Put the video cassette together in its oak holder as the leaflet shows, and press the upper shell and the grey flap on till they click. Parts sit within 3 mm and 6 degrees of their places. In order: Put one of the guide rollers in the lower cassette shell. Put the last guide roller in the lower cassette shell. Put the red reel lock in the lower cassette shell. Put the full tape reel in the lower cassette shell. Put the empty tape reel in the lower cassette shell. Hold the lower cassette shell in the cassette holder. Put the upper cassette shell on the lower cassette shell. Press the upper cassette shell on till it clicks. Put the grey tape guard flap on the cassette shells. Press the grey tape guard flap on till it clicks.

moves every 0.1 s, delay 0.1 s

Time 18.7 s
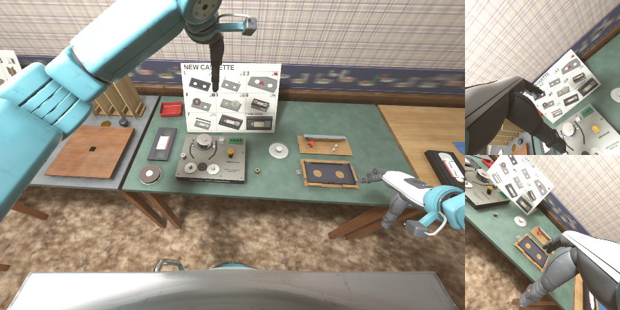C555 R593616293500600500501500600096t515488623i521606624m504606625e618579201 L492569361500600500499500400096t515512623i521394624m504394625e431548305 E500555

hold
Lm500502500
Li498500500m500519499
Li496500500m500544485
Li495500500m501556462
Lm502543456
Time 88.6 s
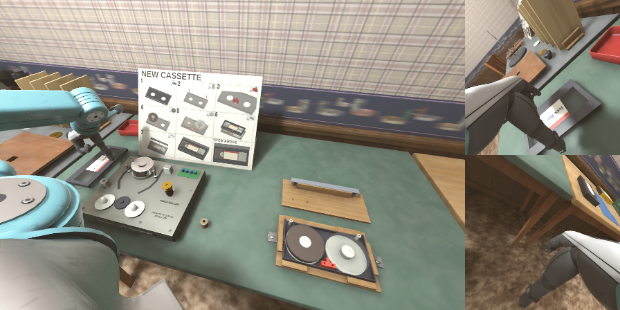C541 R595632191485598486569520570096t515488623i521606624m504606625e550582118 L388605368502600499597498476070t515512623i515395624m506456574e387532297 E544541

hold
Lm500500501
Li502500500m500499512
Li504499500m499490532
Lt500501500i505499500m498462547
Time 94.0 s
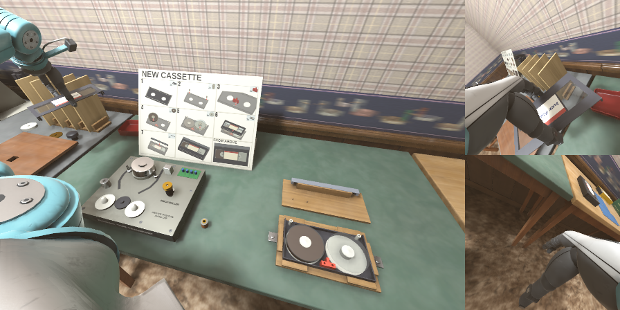C541 R595632191485598486569520570096t515488623i521606624m504606625e550582118 L373565389506599511578502438083t515503625i521405626m504404625e387529296 E544541

hold
R500503500e499503500 L500503500e501503500
R501510500e498510502 L501509501500500501500e503504500
R501520500499500501500e499517504 L501518501e506507500
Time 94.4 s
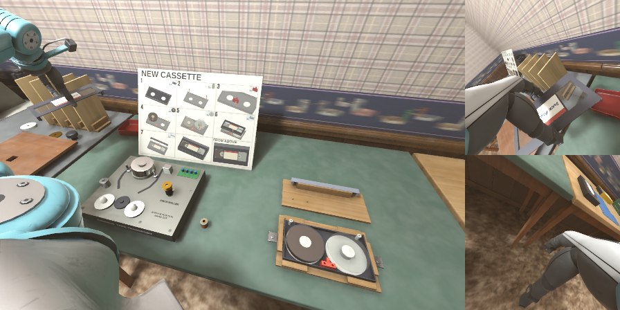C541 R594632191485598486569520570096t515488623i521606624m504606625e550581118 L373565389506599511578502438083t515503625i521405626m504404625e387528296 E544541

R501529500498500502500e502521505 L501524501e507510500
R500534500497500503500e504521505 L501527501e507512500
R499533499497500503500e504520505 L500526500e507512499
R499528499497500503500e504518504 L499522499e507512499
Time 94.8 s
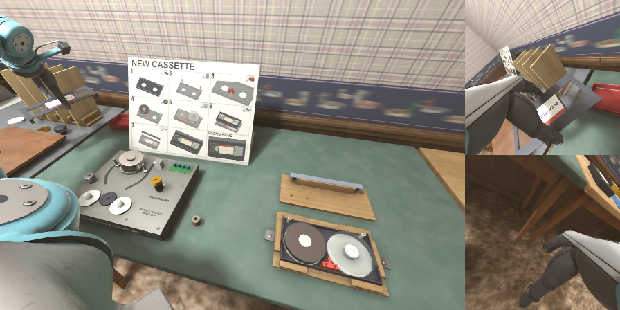C541 R591634187483597483568524569096t515488623i521606624m504606625e547581116 L370565386505599510578503438083t515503625i521405626m504404625e386524292 E544541

R499520500e503516503 L499515498e507512499
R500509501 L499506498500500499500t501492501i499504500e504505498
L499501499
R500500499
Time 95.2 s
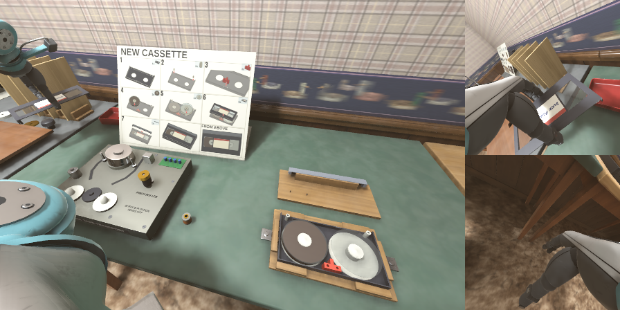C541 R587634184480596481567528568096t515488623i521606624m504606625e544578114 L366563382506599511578502438083t516503625i521405626m504404625e385519288 E544541

hold
hold
R500500500
L505497498500503501500
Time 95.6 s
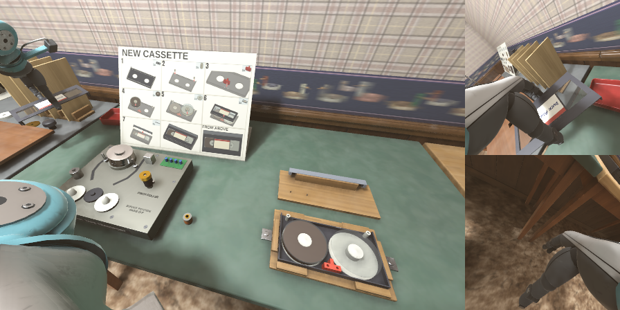C541 R588635184480596481567528568096t515488623i521606624m504606625e544578114 L366564383506599511578502438083t516502625i521405625m504404625e385519288 E544541

L513493495500508501500
L524487491500514502500
L534483487500519502500
L542480484500524502500
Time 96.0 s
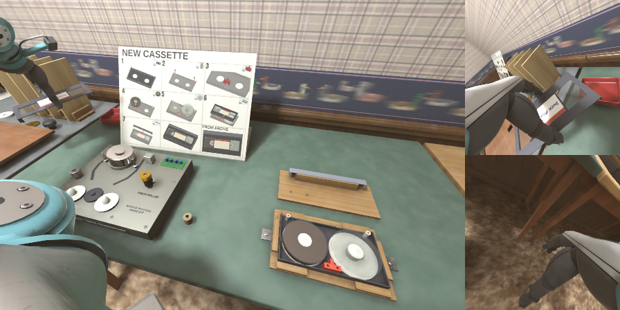C541 R588634184480596481567528568096t515488623i521606624m504606625e545578114 L372561380505599510571503430083t516502625i520405625m504404625e384518285 E544541

L548478482500528502500
L553479481500530503500
L555482480500531503500
L555485479500531502500
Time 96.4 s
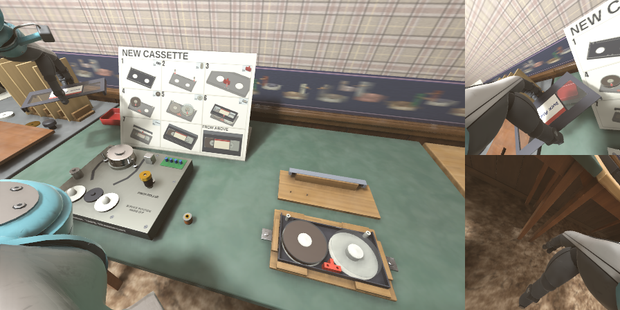C541 R588635184480596481567528568096t515488623i521606624m504606625e545578114 L394551372504600509534507406083t516502625i520405625m504404625e383517276 E544541

L556489479500531502500t499492501i501504501
L557493480500530502500
L559497480500531502500
L560500479500531501500
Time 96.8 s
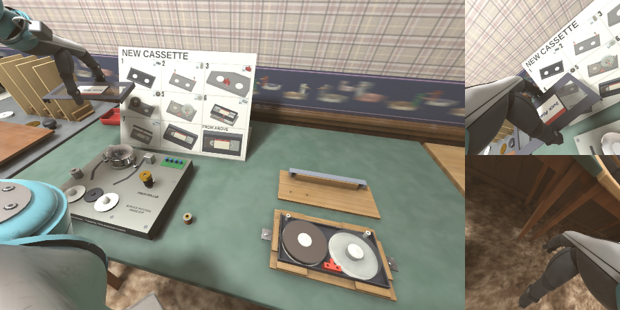C541 R588635184480596481567528568096t515488623i521606624m504606625e545578114 L417547363503600507491508401083t515502625i521405626m504404625e382519272 E544541

L560504479501531501500
L560507479501531502500
L561510479500531502500e502512526
L561512479500530502500e504512532
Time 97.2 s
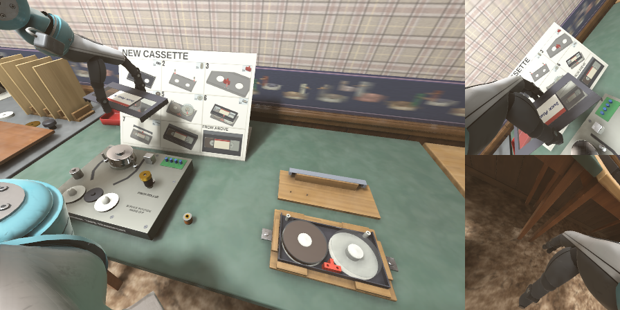C541 R588635184480596481567528568096t515488623i521606624m504606625e545578114 L442549354503600507449508415083t515502625i521405626m504404625e381523277 E544541

L559513478500530501500
L557513477500531501500
L556514478500531502500
L555515478500530502500
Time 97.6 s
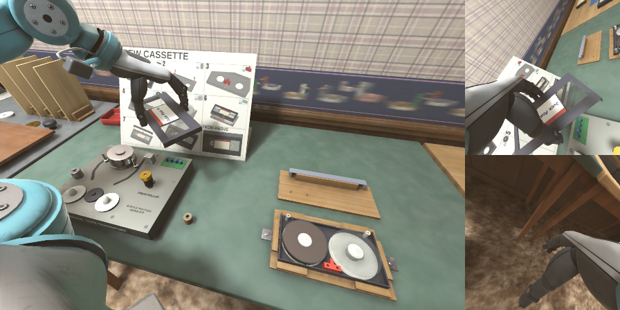C541 R588635184480596481567528568096t515488623i521606624m504606625e545579114 L467555344503600506417506445083t515502625i521405626m504404625e384527291 E544541

L552515477500529502500
L549514477501529501500
L545514478500528501500
L542512479500527501500
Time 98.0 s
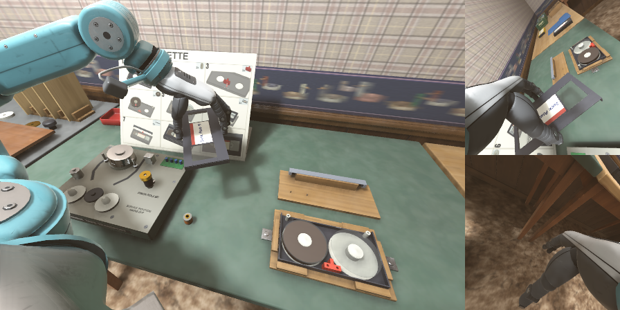C541 R588635184480596480567528568096t515488623i521606624m504606625e545579114 L488561335503600506401503485083t515502625i521405626m504404625e394532311 E544541

L539511480500527502500
L537511479500526502500
L536511479500526501500
L535510478500527501500e548518526
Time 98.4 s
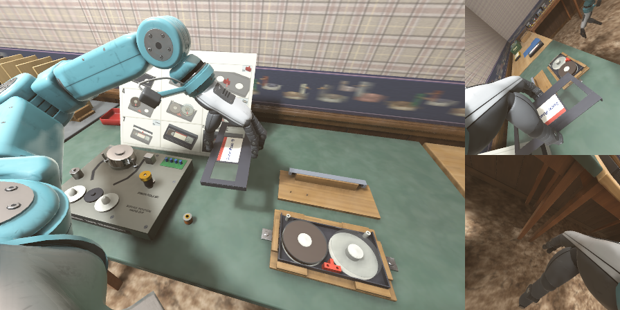C541 R588635184480596480567528568096t515488623i521606624m504606625e545579114 L504566326502600505403501524083t515502625i521405626m504404625e411542327 E544541

L534509477500527501500e550515522
L533508476500528502500
L532509476500529502500
L532509476500529501500
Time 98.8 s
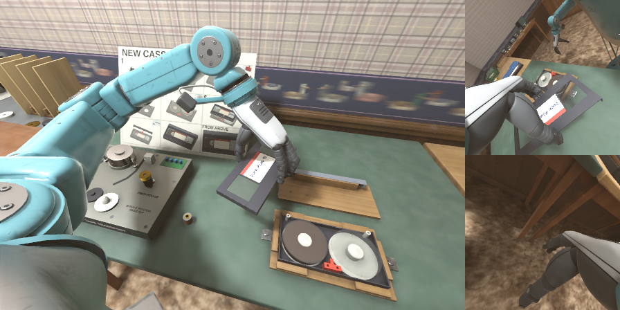C541 R588634184480596480567528568096t515488623i521606624m504606625e545578114 L518570316501600504420498560083t515502625i521405626m504404625e433549337 E544541

L531508475500529501500t501493501i499504501
L530508474500530502500
L529509474500530502500
L528510474499530501500
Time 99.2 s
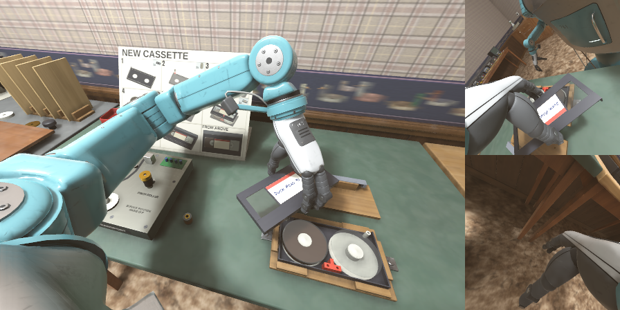C541 R588634184480596480567528568096t515488623i521606624m504606625e545578114 L531573305500600504454497588083t516502625i521405626m504404625e457554339 E544541

L527510474499530501500e552502489
L525511475500528501500e549500486
L522512477500526501500e544501484
L519513480499523501500
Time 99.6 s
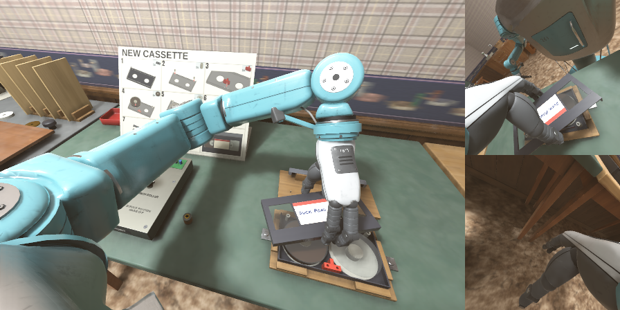C541 R588634184480596480567528568096t515488623i521606624m504606625e544578114 L542578294500600503494497600083t516502625i521405626m504404625e479555334 E544541

L516513483499520501500
L511515486500515500500
L508518490500510500500
L505516495500506500500
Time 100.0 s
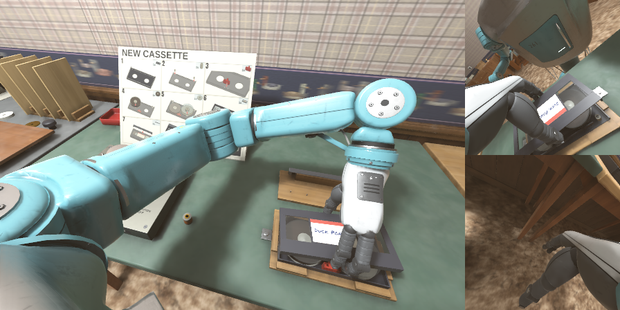C541 R588634184480596481567528568096t515488623i521606624m504606625e544578114 L548584287499600502521498598083t516502625i521405626m504404625e492557328 E544541

L502508498
Lt499492501i500504500
L500500500500500500500
L500500500
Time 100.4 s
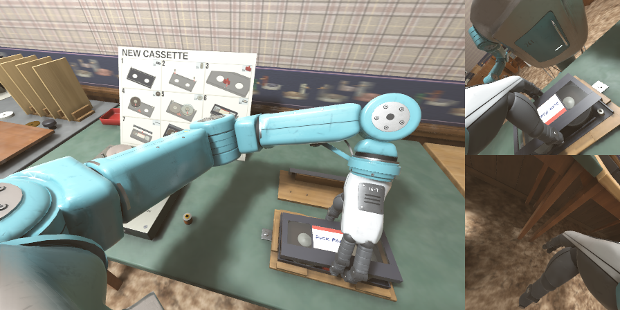C541 R588634184480596481567528568096t515488623i521606624m504606625e545578114 L549587286499600502525498597083t516502625i521405626m504404625e494559326 E544541

hold
L500501500500501503500e503495500
L501504501500501505500e505493499
L501505500e503494499
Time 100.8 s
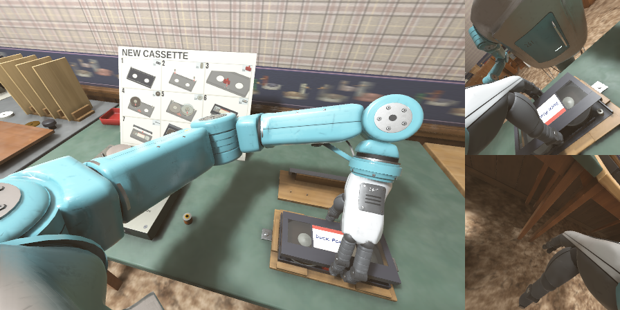C541 R587634184480596481567528568096t515488623i521606624m504606625e544578114 L548587286496600502526499597083t515502625i521405625m504404625e495558326 E544541

L500504500e500495501
L499504500
L500504501
L500503500
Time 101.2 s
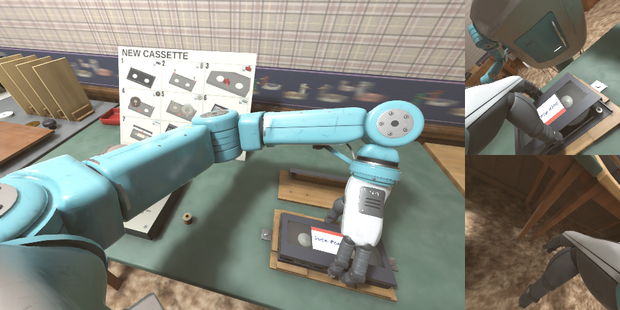C541 R587634184480596481567528568096t515488623i521606624m504606625e544578114 L548590286495600502526499597083t515502625i521405625m504404625e495556326 E544541

L500503500
L500503500
hold
L500501500
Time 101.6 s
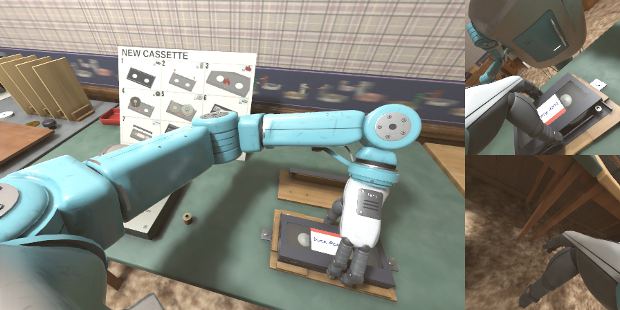C541 R587634184480596481567528568096t515488623i521606624m504606625e544578114 L549591286495600502526499597083t515502625i521405625m504404625e495557326 E544541

hold
L500500500
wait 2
Lt500496500i500502500m500502500
Lt501500500i500501500m500501500
Lt500501500i500499500m500499500
Lt500501500i500498500m500498500
Lt500502500i500497500m500497500
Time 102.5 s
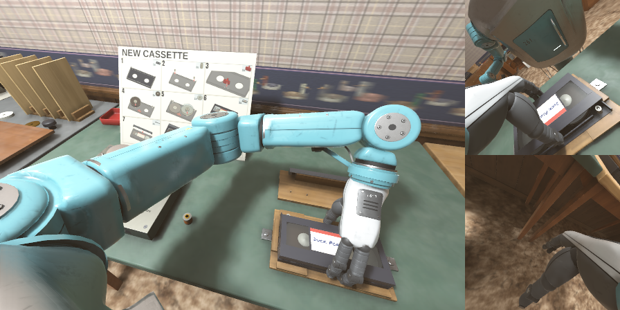C541 R588634184480596481567528568096t515488623i521606624m504606625e544578114 L549591286495600502526499597085t516504624i521404625m504404625e495557326 E544541

Lt500503500i500497500m500497500
Lt500504500i500495500m500495500
hold
hold
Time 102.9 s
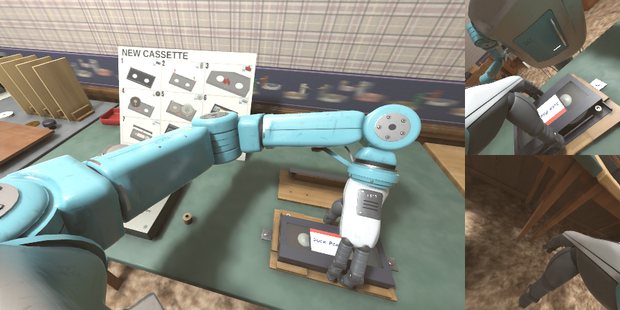C541 R588634184480596481567528568096t515488623i521606624m504606625e544578114 L549591286495600502526499597092t515507624i521399625m504400625e495557326 E544541

hold
Lt500501500
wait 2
L500496500
L500492500
L499490500499500497500
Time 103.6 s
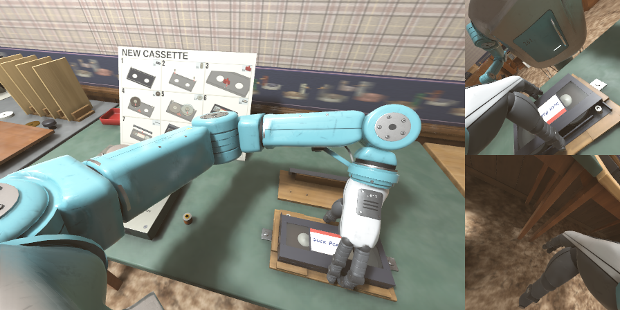C541 R587634184480596481567528568096t515488623i521606624m504606625e544578114 L548590286495600502526499597096t515509624i521397625m504398625e495557326 E544541

L499491501498499494500
L499494501
hold
hold
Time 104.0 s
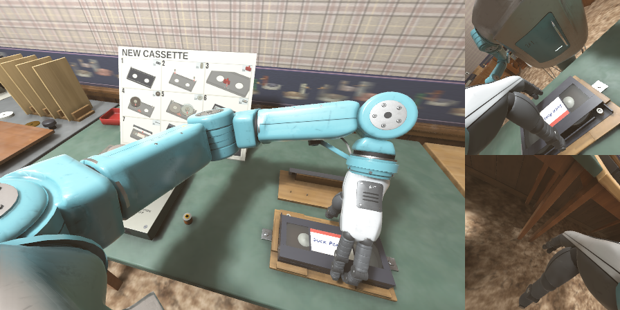C541 R588634184480596481567528568096t515488623i521606624m504606625e545578114 L548587287500600500525500597096t515509624i521397625m504398625e493556327 E544541

Lt500497500i500501500m500503500
Lt500491500i500507500m500508500
Lt500488500i500511500m500512500
Li500511500m500512500
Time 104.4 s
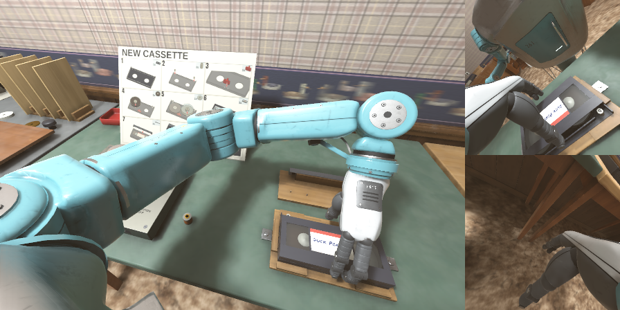C541 R588634184480596481567528568096t515488623i521606624m504606625e544578114 L548587287500600500525500597091t515507625i521400626m504401625e493556327 E544541

Lt500492499i500511500m500512500
Li500504500m500505500
Lt499494500i500504500m500505500
Lt500498500i501500500m500501500
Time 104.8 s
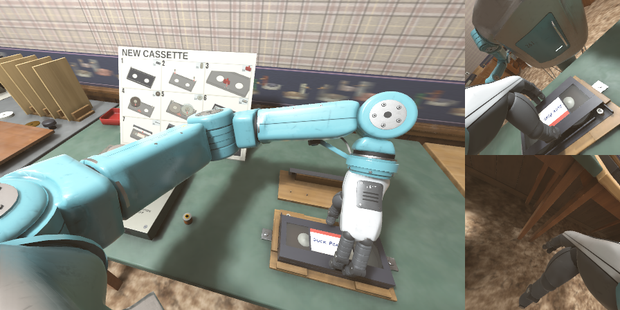C541 R587634184480596481567528568096t515488623i521606624m504606625e544578114 L548587287500600500525500597065t516494624i521413626m504415625e493556327 E544541

Lt500495500i500503500m500502500
Lt500498500i500501500
Lt500498500
Lt500494500i500504500m500503500
L500501500t500499500i500502500m500501500
L500503500t500501500m500499500
